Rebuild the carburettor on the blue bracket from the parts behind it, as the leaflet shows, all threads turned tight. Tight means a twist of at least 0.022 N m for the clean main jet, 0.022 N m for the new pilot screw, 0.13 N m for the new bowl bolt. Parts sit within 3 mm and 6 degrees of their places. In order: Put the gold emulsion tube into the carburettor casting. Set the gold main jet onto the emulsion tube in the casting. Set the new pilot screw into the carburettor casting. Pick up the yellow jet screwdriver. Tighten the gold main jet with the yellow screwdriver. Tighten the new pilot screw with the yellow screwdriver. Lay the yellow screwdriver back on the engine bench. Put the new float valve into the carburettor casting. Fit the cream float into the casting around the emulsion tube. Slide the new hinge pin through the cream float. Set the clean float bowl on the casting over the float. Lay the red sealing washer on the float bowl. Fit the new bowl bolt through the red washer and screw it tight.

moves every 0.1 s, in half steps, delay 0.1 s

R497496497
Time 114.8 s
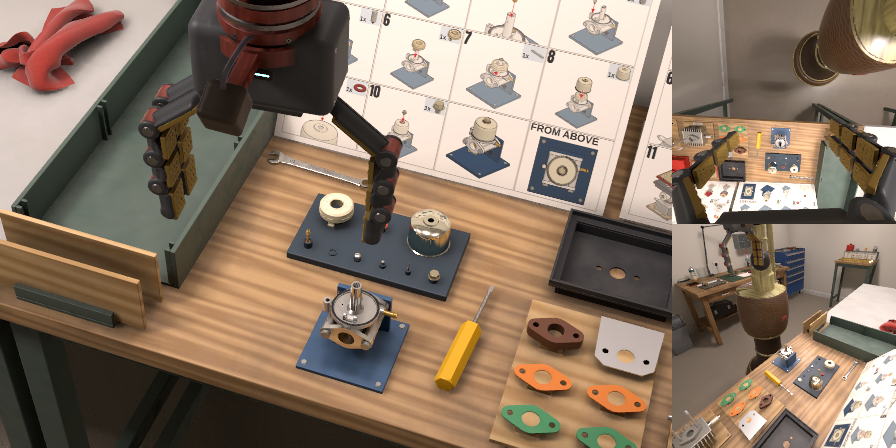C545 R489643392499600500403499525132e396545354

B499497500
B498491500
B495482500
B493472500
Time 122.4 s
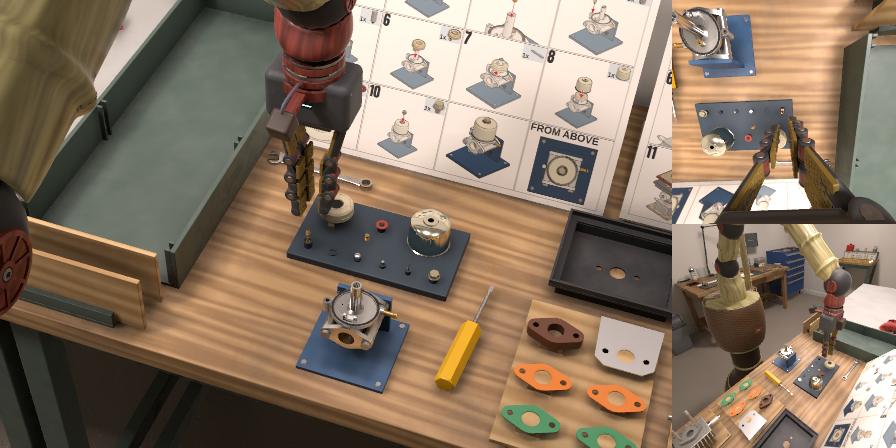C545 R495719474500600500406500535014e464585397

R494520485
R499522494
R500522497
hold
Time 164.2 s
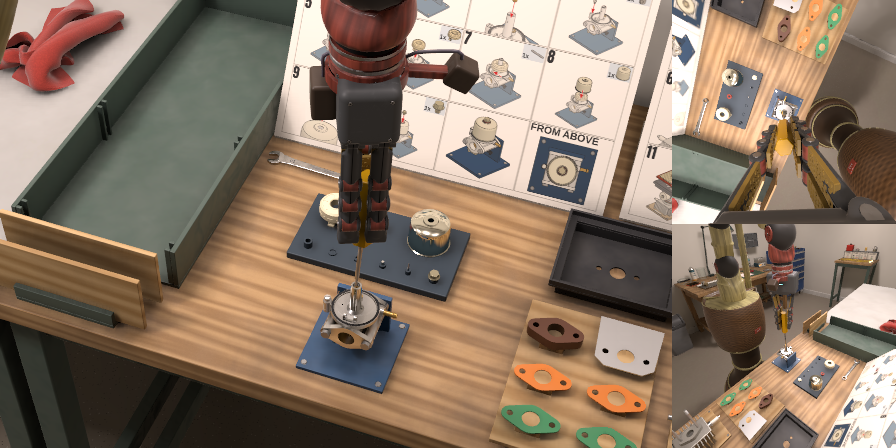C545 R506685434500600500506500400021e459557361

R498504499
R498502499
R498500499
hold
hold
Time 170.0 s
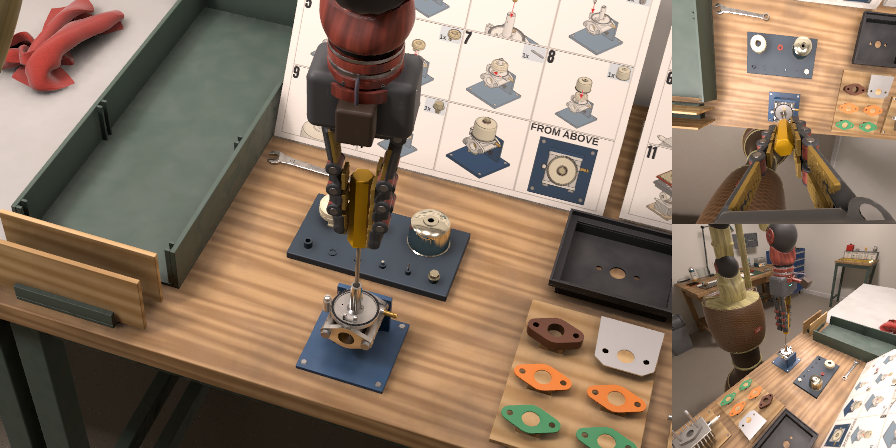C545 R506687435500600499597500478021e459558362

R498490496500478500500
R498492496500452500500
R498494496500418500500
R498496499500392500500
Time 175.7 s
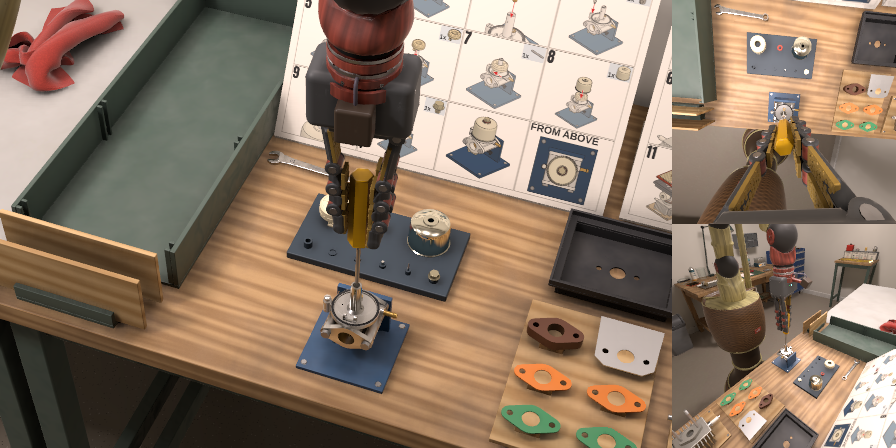C545 R506687435500600500597500477021e459559362

R498490499500476500500
R497492500502450501500
R497494500500418500500
R497496497500392500500
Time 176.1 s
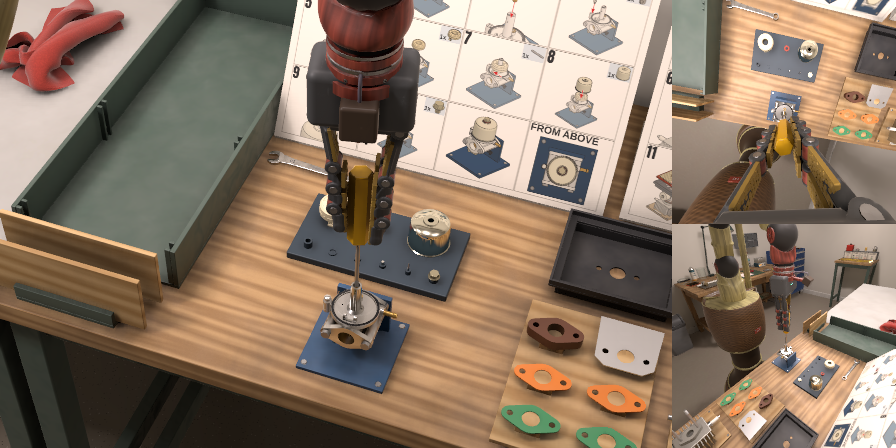C545 R506686435500600500600500494021e458558361

R495498496500378500500
R495498496499374502500
R495496496497374500500
R498496496498374499500
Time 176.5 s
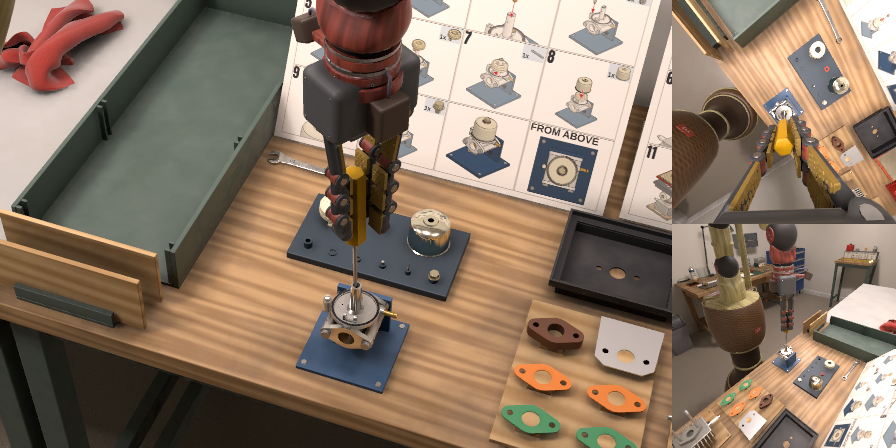C545 R505686435500600500574500568021e458558361

R498496496500374500500
R498496493500374500500
R498496493500372500500
R499498494500372500500
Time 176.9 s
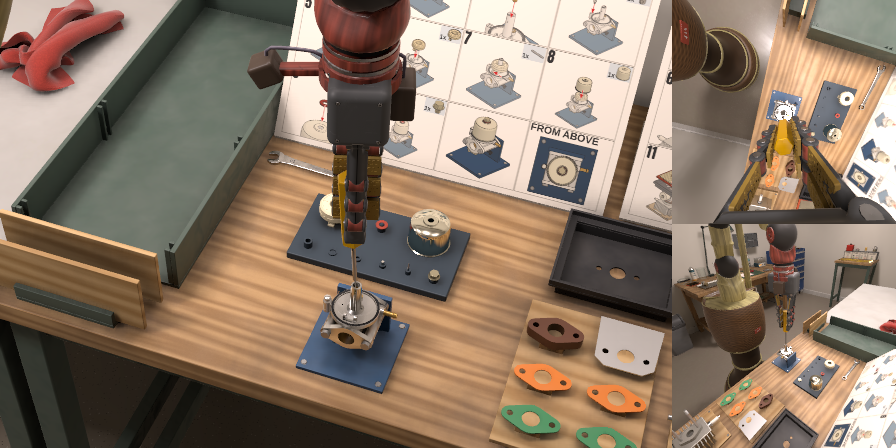C545 R505686434500600500494500600021e458558361

R501498496497372500500
R501498496497376500500
R503498497498394499500
R501498496500416500500
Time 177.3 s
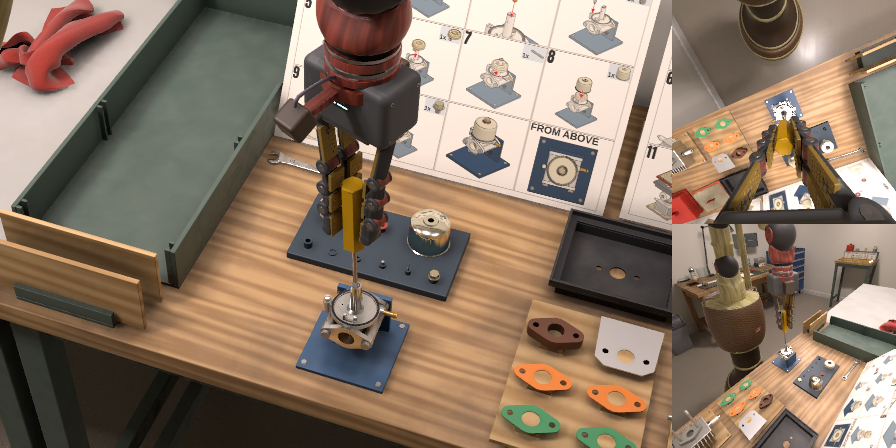C545 R505686434500600500419500558021e458558361

R500498497500442500500
R500500497500462500500
R500500500500480500500
Re507494511
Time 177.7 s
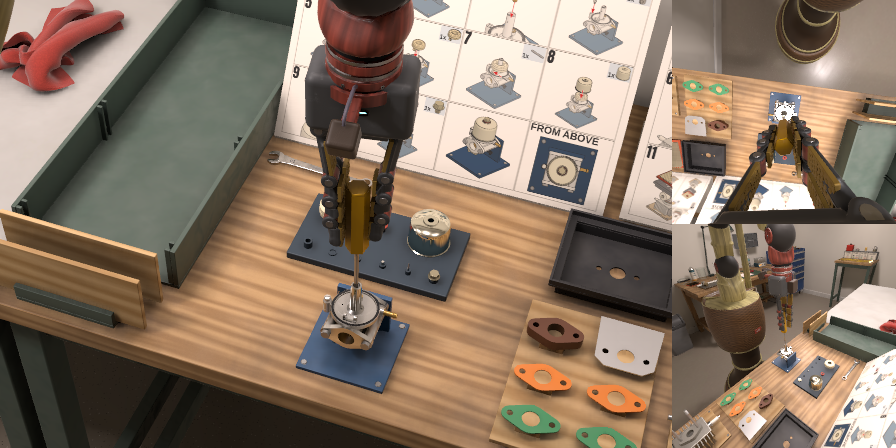C545 R506686434500600500401500516021e458558361

R499498502
R499498502
R499498502
hold
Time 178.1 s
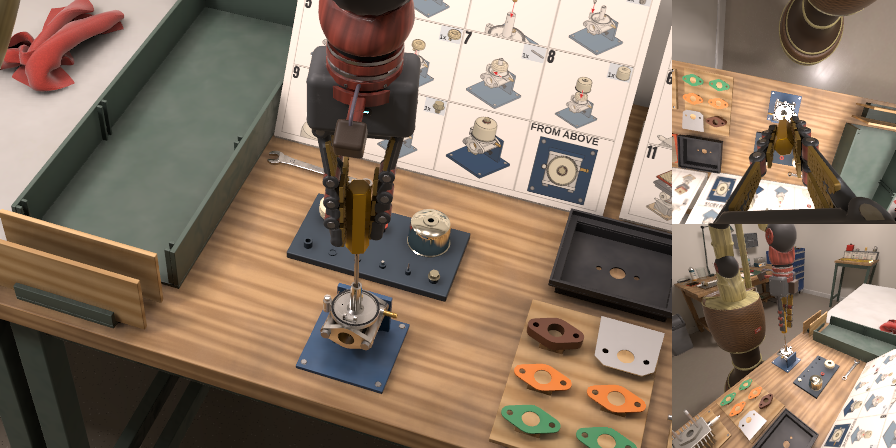C545 R506687434500600499401500513021e459558362

R499496502
hold
R498498499
hold
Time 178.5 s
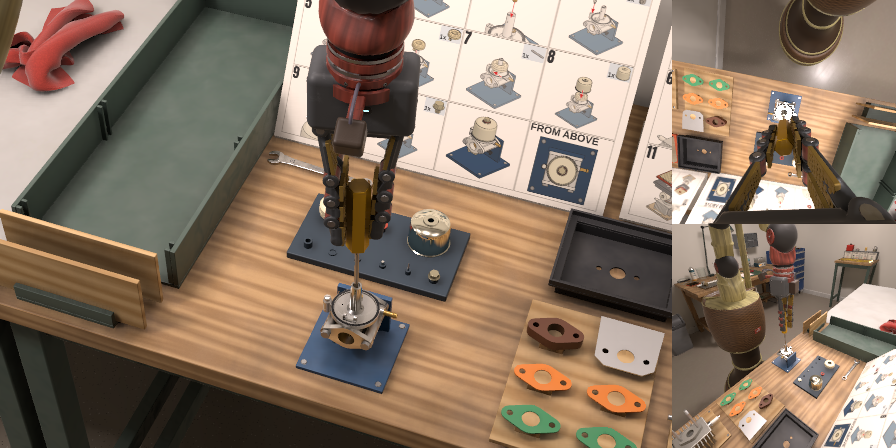C545 R506687434500600499401500513021e459558362

R498498496
hold
hold
hold
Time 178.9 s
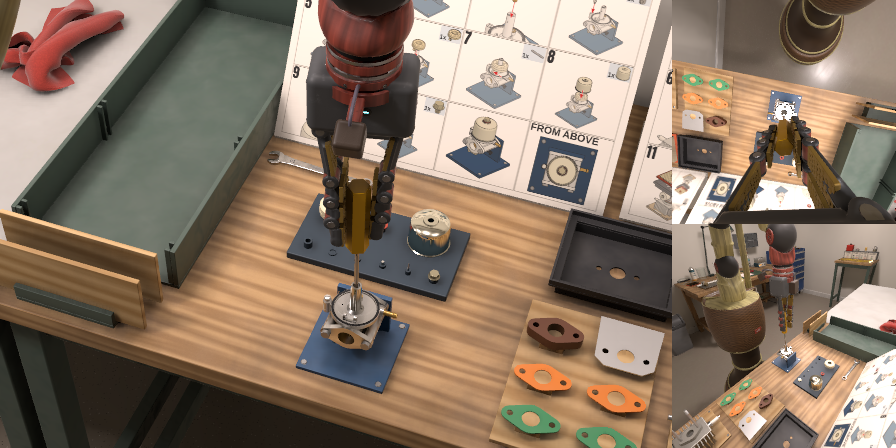C545 R506687434500600500401500513021e459558361

R498498499500534500500
R498498499501572498500
R498498499501602498500
R498498499503616500500
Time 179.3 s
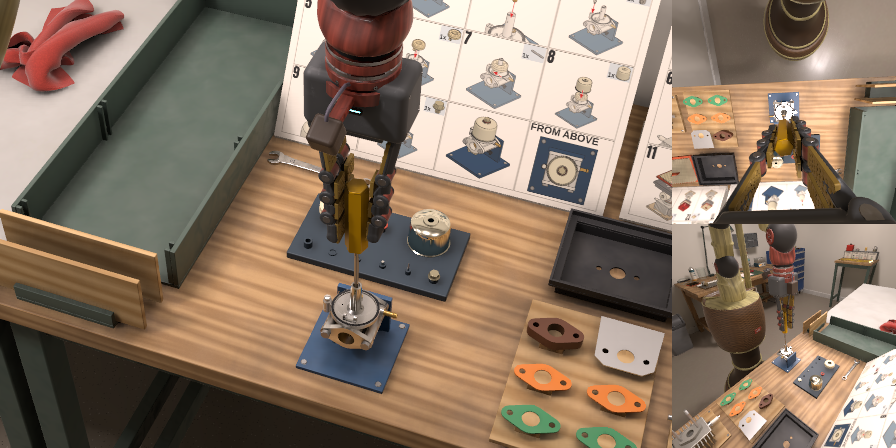C545 R506687434500600500410500544021e459558362

R498498499502624501500
R498498499502628501500
R498498499502628501500
R498498499501628498500
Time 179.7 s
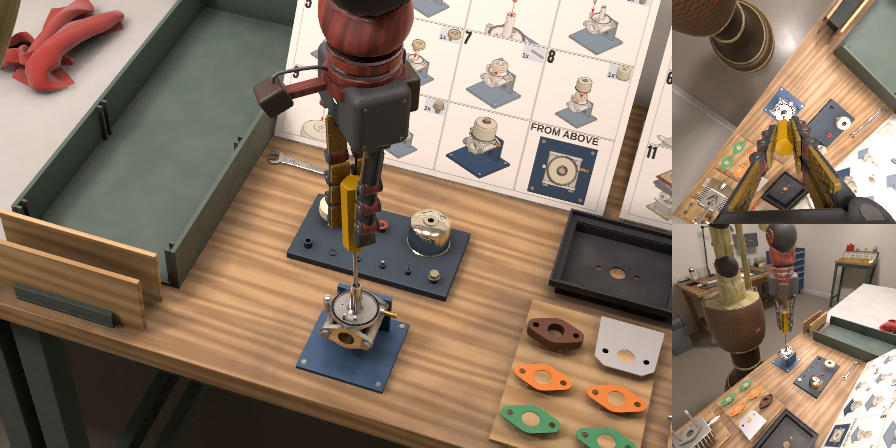C545 R506687434500600500476500597021e459558362

R498498499501628498500
R498498499501628498500
R500498497502626501500
R500498497502626501500
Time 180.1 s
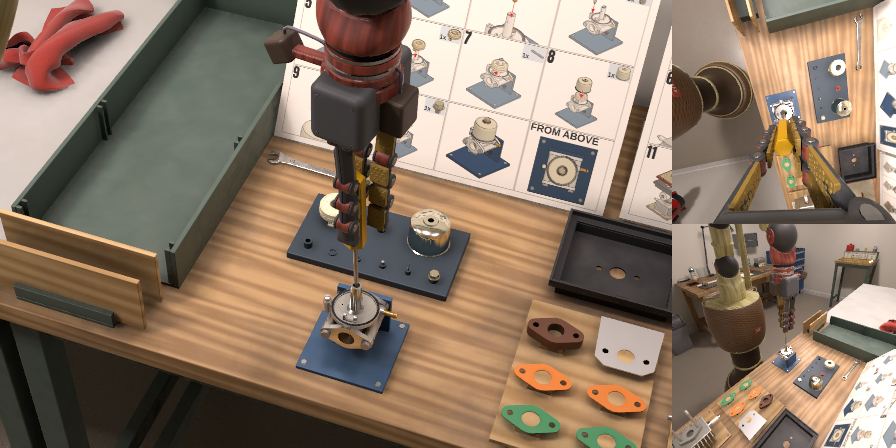C545 R506687435500600500561500580021e459558362

R500498497502628501500
R498498499500624500500
R498498499500604500500
R498498499500580500500
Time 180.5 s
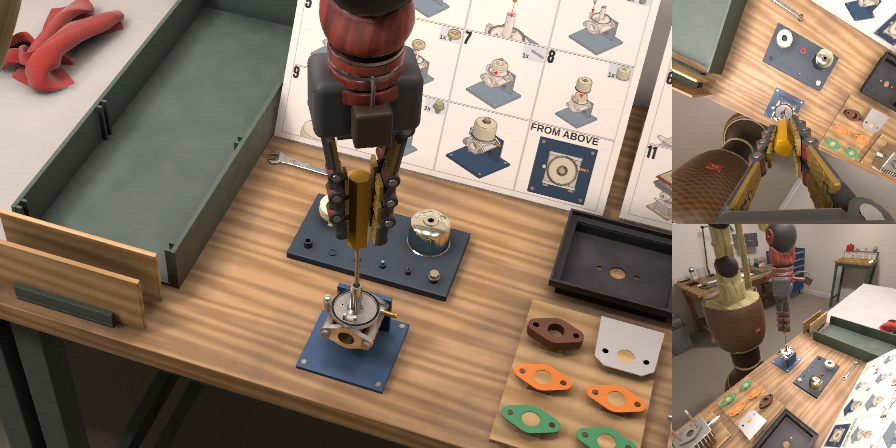C545 R506687435500600500600500505021e459558362

R498498499502546501500
hold
R498494499
R498492499500496500500
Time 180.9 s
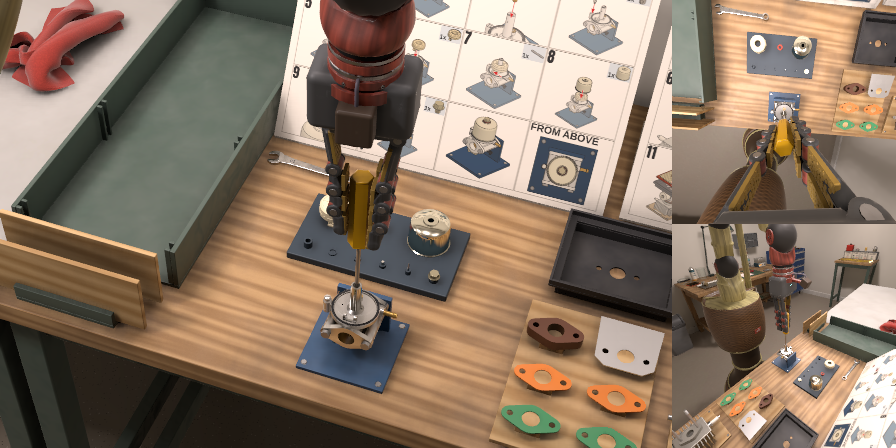C545 R506687435500600500597500477021e459558362

R500490497500476500500
R498492496500452500500
R498494496500418500500
R498496499500392500500
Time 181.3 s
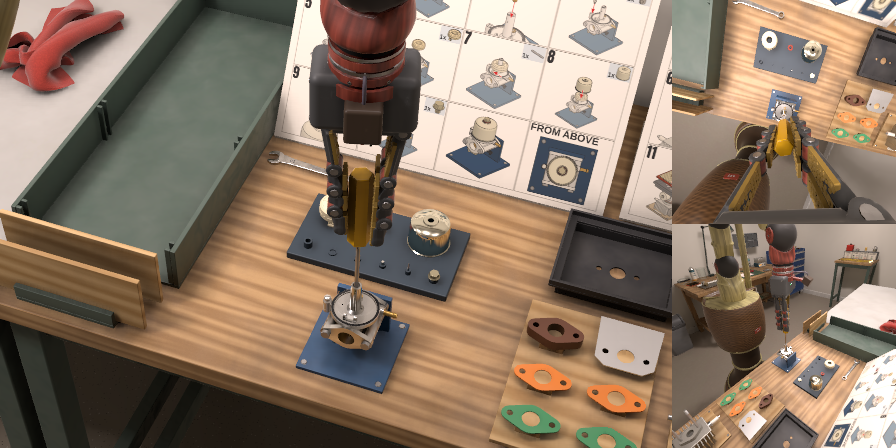C545 R506686434500600500600500500021e459558361

R498498499500378500500
R498498499500374500500
R498496499500374500500
R498496499500374500500
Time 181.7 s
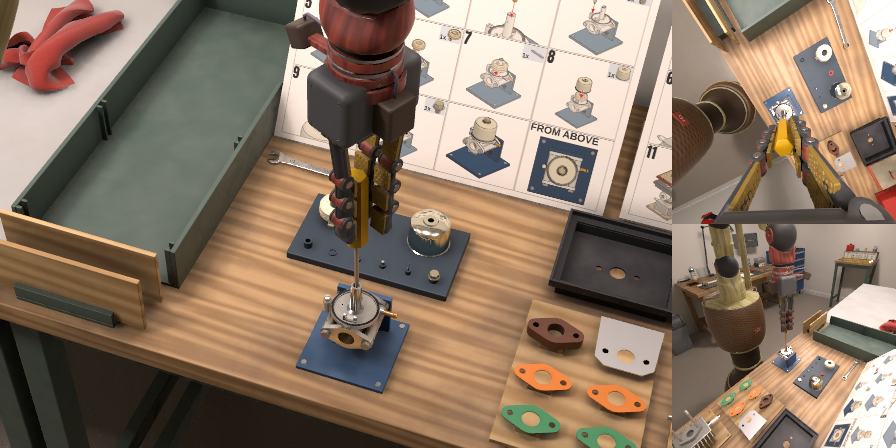C545 R506686435500600500566500575021e459558361

R500496497500374500500
R500496497498372499500
R498496499498372499500
R497498497498372499500
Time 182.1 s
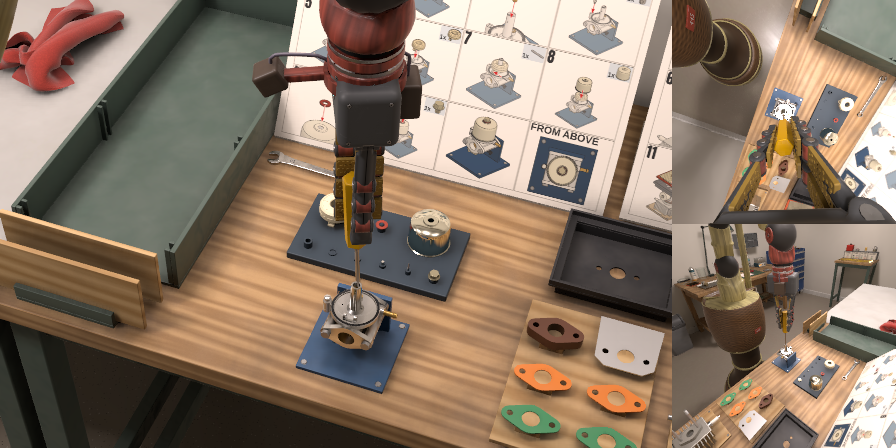C545 R506686435500600500483500598021e458558361

R497498497499374502500
R497496497499376502500
R498496499500394500500
R498498499500416500500
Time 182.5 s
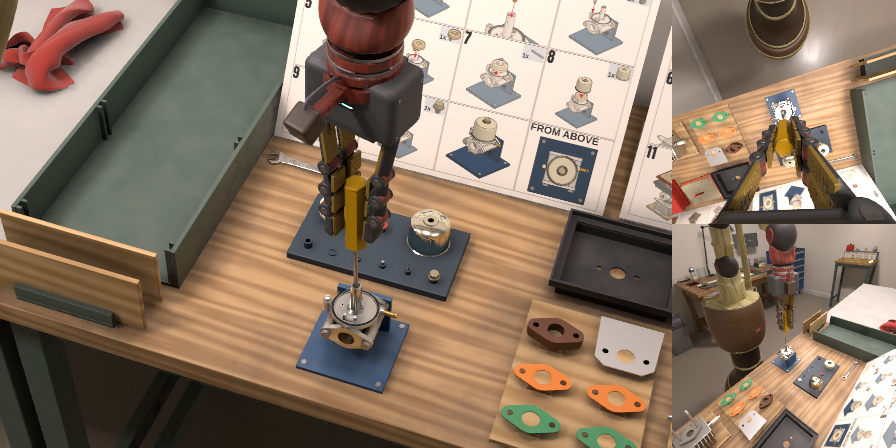C545 R506686434500600500413500550021e459558361

R498500499500440500500
R498500499500460500500
R500500497500480500500
R499498494
